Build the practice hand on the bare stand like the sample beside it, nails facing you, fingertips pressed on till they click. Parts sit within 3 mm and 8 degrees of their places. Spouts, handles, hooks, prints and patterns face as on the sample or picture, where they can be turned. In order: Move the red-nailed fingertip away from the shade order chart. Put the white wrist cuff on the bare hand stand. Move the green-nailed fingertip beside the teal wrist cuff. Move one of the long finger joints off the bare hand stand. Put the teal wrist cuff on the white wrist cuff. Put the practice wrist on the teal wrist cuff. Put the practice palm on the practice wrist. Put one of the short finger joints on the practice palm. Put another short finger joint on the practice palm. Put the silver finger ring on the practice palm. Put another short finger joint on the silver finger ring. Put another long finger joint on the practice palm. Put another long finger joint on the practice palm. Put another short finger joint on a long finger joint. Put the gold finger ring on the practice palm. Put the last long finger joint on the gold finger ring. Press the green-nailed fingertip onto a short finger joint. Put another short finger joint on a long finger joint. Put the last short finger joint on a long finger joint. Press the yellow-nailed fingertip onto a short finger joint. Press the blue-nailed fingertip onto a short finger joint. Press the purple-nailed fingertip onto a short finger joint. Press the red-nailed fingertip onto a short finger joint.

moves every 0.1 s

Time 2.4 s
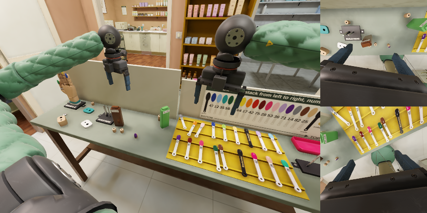C535 R546563341500600500584500446110e656523281 L449570395500600500584500447110e342556343 E533534

R500499498 L500498498
R500497498 L500498498
R500495498e498499503 L499495498e500489500
R500491499e498495503 L499491498e500486500
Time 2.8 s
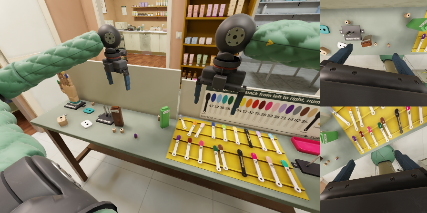C535 R546562341500600500584500446110e656523281 L449569395500600500584500446110e342556343 E533534

R500487499e498491503 L500487498e500480499
R500483498e499488503 L500483498e499475499
R501480498e499486503 L499480498e499472499
R501477498e498484504 L499477497e499468498
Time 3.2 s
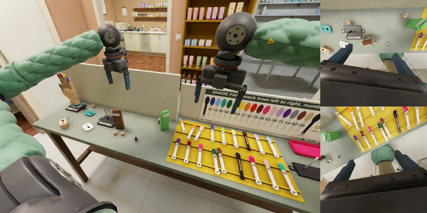C535 R546562341500600500584500446110e656524281 L449569395500600500584500446110e342556343 E533534

R500478498e498484504 L500477497e499468498
R500478499e498482504 L500477498e499468499
R500477499e498481504 L499477498e499468499
R500477499e498481503 L499477498e499469499
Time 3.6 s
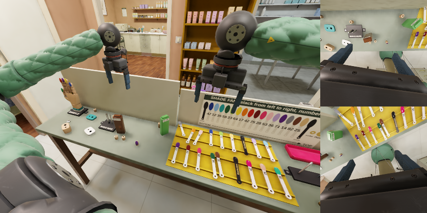C535 R546561341500600500584500446110e656524281 L449568395500600500584500446110e342555343 E533534

R500479498e498483503 L499478498e499470499
R501479498e499483503 L500479498e499469498
R501478498e499482503 L500478497e499469499
R500477498e498481503 L500477497e500469499
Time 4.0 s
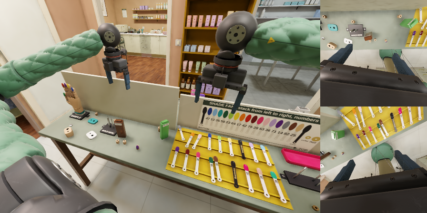C535 R546561340500600500584500446110e656524281 L449568395500600500584500446110e342555342 E533534

R500478498e498483504 L500478498e500470499
R500477498e498483504 L500477498e500469499
R500478499e498482504 L500477498e500470500
R501480498e498483503 L500479498e500473500
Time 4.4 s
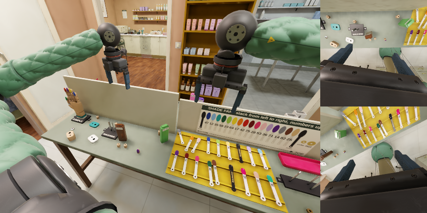C535 R546561340500600500584500446110e656524281 L449568395500600500584500446110e342555342 E533534

R501481498e498484503 L500480498e500474500
R500480498e498485504 L500481498e500474500
R500478498e498483504 L500478498e500472500
R500477498e498482504 L500477498e500471500
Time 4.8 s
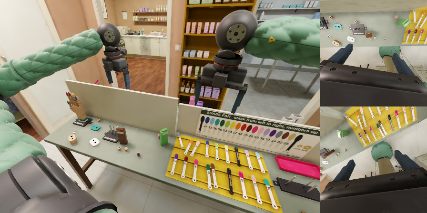C535 R546561340500600500584500446110e656523280 L449568395500600500584500446110e342555342 E533534

R500479498e498483504 L500478498e500472500
R500480498e498483504 L500479498e500472500
R501479498e498483504 L500480498e500472500
R501476498e498482504 L500476497e500469500
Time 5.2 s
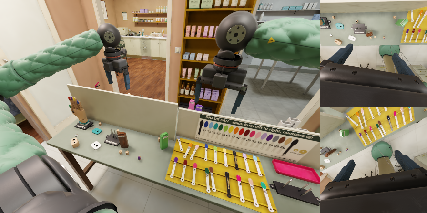C535 R546561340500600500584500446110e656523280 L449569395500600500584500446110e342554342 E533534

R500475499e498480504 L500474498e501468500
R500477498e498480504 L500476498e500469500
R500477498e498481504 L500477498e500470500
R500476498e498480504 L500475498e500467500
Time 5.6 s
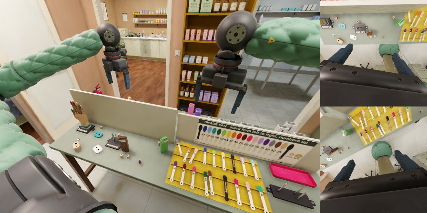C535 R546561340500600500584500446110e656524280 L449568395500600500584500446110e342555342 E533534

R500476498e498481504 L500476497e500467500
R501476498e498481503 L500476497e500468500
R501478498e498483503 L500478498e500471500
R501481498e498485504 L500480498e500473500
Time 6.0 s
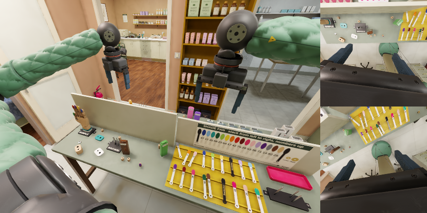C535 R546561340500600500584500446110e656523280 L449568395500600500584500446110e342555342 E533534

R500479498e498483504 L500479498e500471500
R500479498e498483504 L500479497e500470500
R500479498e498483504 L500479497e500470500
R500480498e498483504 L500479498e500472500
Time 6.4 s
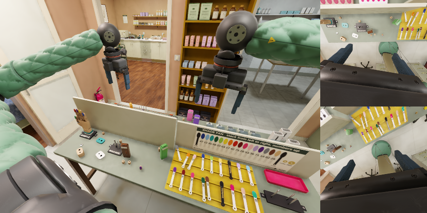C535 R546561340500600500584500446110e656524280 L449568395500600500584500446110e342555342 E533534

R500483498e498485504 L500482498e500476500
R500487498e498490504 L500487497e501479501
R501490498e498494504 L500491498e500482499
L499495498e498482499
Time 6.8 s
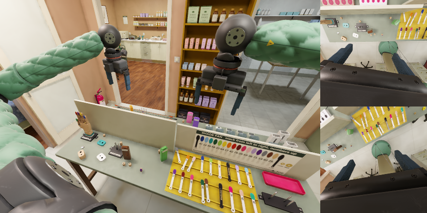C535 R546563340500600500584500446110e656523280 L449569395500600500584500446110e343557343 E533534

R500497498 Le498484498
hold
hold
hold
E510506
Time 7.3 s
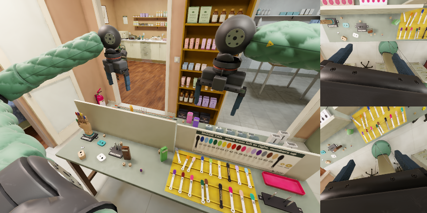C535 R546563340500600500584500446110e656523280 L449570395500600500584500446110e343557342 E533534

E534519
E561534
E576543
E569539
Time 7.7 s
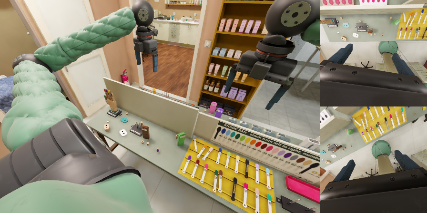C541 R567561330500600500572500431110e663521249 L483568403500600500572500431110e368555373 E544541

E545526
hold
hold
hold
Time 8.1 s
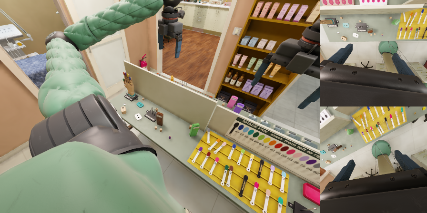C546 R582559320500600500560500420110e664519225 L510566404500600500561500420110e392553392 E553546

hold
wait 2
B501500499
B504502495
B510505488
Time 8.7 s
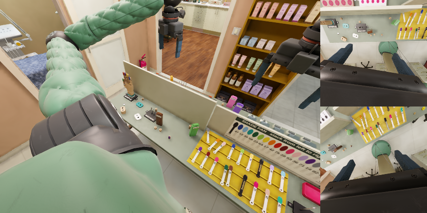C546 R582559320500600500560500420110e665519226 L511566405500600500560500420110e392553392 E553546

B517507479
B522509473
B527512467
B531513463
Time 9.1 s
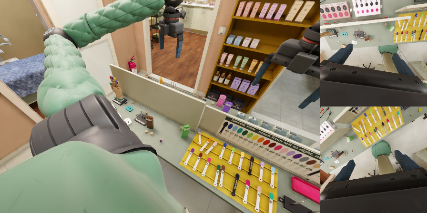C547 R583559320500600500560500420110e664520226 L511566405500600500560500420110e389550390 E553546

B534514460
B533514460
B531513461
L496497494 B530512463
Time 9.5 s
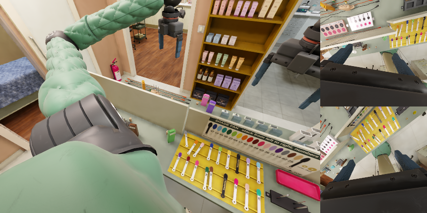C547 R582559319500600500560500420110e663519225 L510566404500600500560500420110e389553389 E553546

B526511468
B521509475
B516506481
B509503489
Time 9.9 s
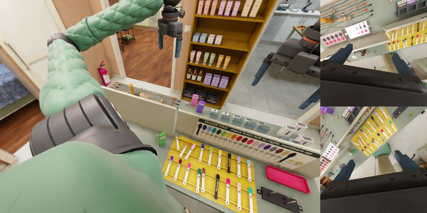C547 R581559319500600500560500420110e663519224 L510566404500600500560500420110e390555391 E553546

hold
hold
hold
L498499498
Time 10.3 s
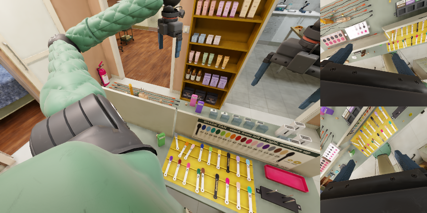C547 R581558319500600500560500420110e664519225 L510565404500600500560500420110e393556393 E553546

hold
hold
hold
hold
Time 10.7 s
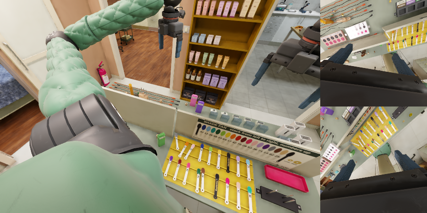C547 R582559320500600500560500420110e664519225 L510566404500600500560500420110e392553392 E553546

hold
hold
hold
R500499498 L498499498
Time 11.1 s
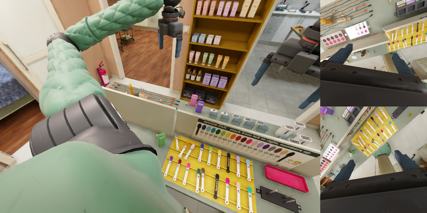C547 R582559319500600500560500420110e664519225 L510566404500600500560500420110e393554393 E553546

L499500499
L500501499
L500501498
L500502498499500499500
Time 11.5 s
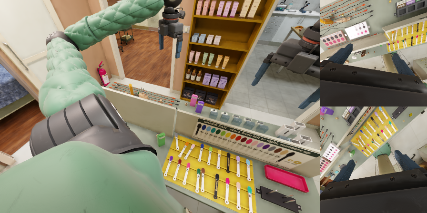C547 R582559319500600500560500420110e664519225 L511567405500600500560500420110e392553393 E553546

L499502498499499499500
L500503499499499499500e501494501
L501504499499500499500
L501505499498500499500
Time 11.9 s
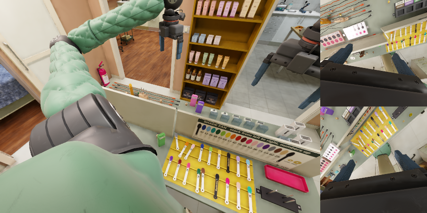C547 R582559319500600500560500420110e664519225 L512568405501600498561498421110e393557393 E553546

L501506498498499499500e500495500
L502506498e501497501
L503507499499500499500e501497501
L503507499498500499500e503499502
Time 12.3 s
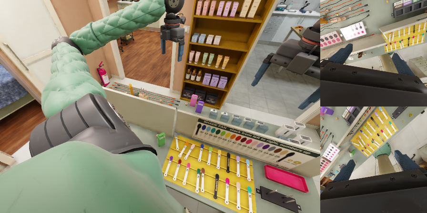C547 R582559319500600500560500420110e664520225 L514572406503600495562494421110e394559393 E553546

L503508499498499498500e502502501
L503508500498499498500e502496501
L506509499498499498500e505498503
L507509499498499498500e507508504
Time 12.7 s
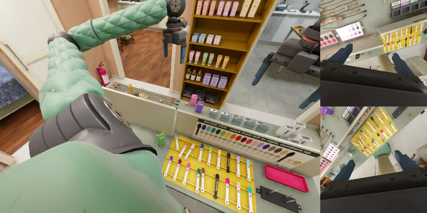C547 R582559319500600500560500420110e664519225 L517576406505600492563490423110e393554393 E553546

L508509498498500498500e513525507
L509510499497500498500e516527508
L511510499498500498500e516525508
L512510498498500498500e517522508
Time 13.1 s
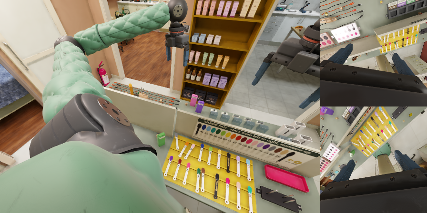C547 R582559319500600500560500420110e664519225 L522581407508599488562486423110e396558395 E553546

L513511497498500498500e515519507
L514510497498500498500e518519508
L514510496498500499500e517518508
L515510496498500499500e520515509
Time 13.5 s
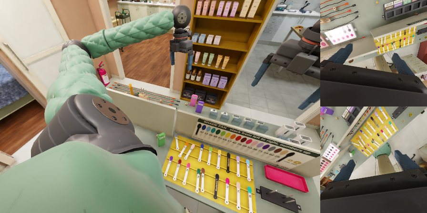C547 R582559319500600500560500420110e664519225 L528587406510598485562482424110e401563397 E553546

L517510496498501499500e519513509
L517510496498501498500e518513508
L517509496498501498500e520512508
L518509496e521508509
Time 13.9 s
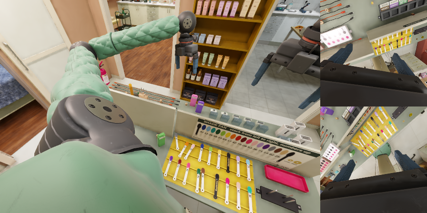C547 R582559319500600500560500420110e664519225 L536592405511598481560478423110e406566400 E553546

L518509495499500499500e522506509
L518508494499501499500e520506508
L519508494499501500500e522506509
L519508495499501500500e522503509
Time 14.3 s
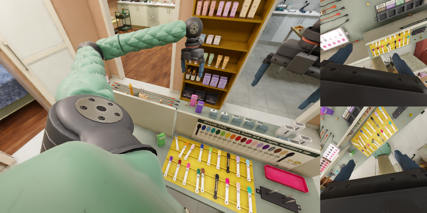C547 R582559319500600500560500420110e664519225 L544596404511597479560477423110e413566403 E553546

L519508495e523502509
L518506494e520500508
L518506494500501500500e521500508
L517506495e523497508
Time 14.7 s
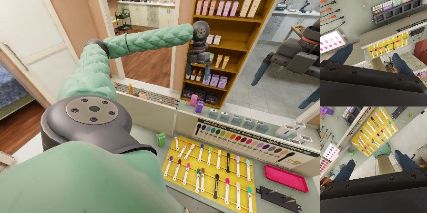C547 R582559319500600500560500420110e664519225 L552600402511597479558476422110e420565406 E553546

L517505495501501500500e523495508
L517504495501501500500e521496507
L516504495501501501500e522496507
L515505496501501501500e522492507
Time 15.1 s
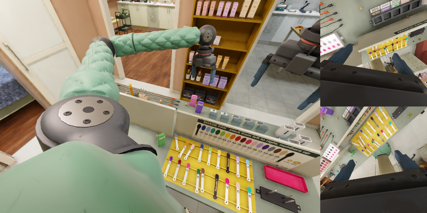C547 R581560319500600500560500420110e664519225 L559604401509597479558478421110e427563408 E553546

L515504498502501501500e521491507
L514502498e520491506
L512502498502500501500e518491505
L511503499502500501500e518489505
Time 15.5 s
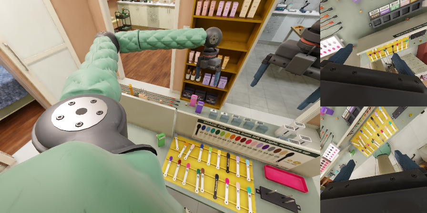C547 R581560319500600500560500420110e663520225 L565606401508598482557481420110e433558410 E553546

L510502499503500501500e520487505
L510501500503500501500e519487505
L509499501503500501500e518487504
Re500502503 L508500502503500501500e517487503
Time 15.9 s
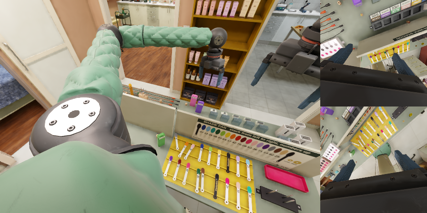C547 R581559319500600500560500420110e663519225 L569607402506599486558485420110e438551412 E553546

Re500504503 L506500502503500501500e517487503
L505500503503500501500e515487502
L505499504503500501500e516485502
L504499504503500502500e516486502
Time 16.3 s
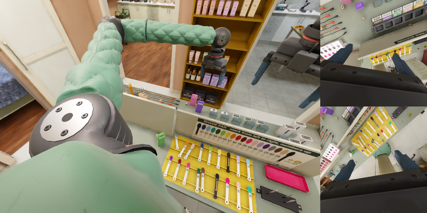C547 R581558319500600500560500420110e663519225 L571607404504599490558489419110e442544412 E553546

L503498504e515489502
L502499504502499501500e513489501
L502498504503499501500e513489501
L502497504503499501500e514490501
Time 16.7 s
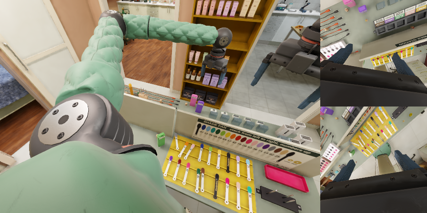C547 R581559319500600500560500420110e663519225 L572607406503600493559493419110e445538412 E553546

L501497504503499501500e512489501
L500498504503500501500e511488500
L500498504502500501500e511490500
L500496504502499501500e510492500
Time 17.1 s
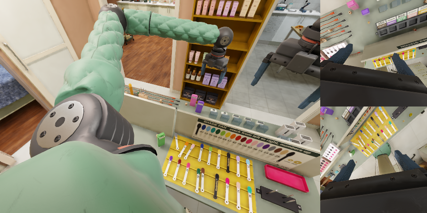C547 R581559319500600500560500420110e663519225 L573606409501600497559497420110e446533412 E553546

L500496503e510494501
L500497503502499500500e510496501
L499498502e510493500
L499498501501500501500
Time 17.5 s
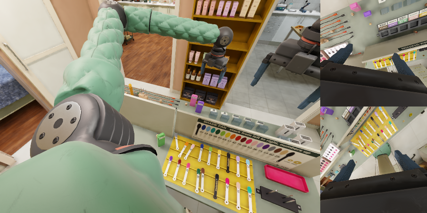C547 R581559319500600500560500420110e663518225 L573606411501600499560499420110e447530411 E553546

L499497501501500501500
L500497500501500500500
hold
hold
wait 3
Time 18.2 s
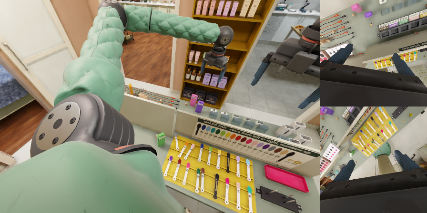C547 R581559319500600500560500420110e663519225 L573606412500600500560500420110e447529411 E553546

L499497496
hold
L500497497
hold
hold
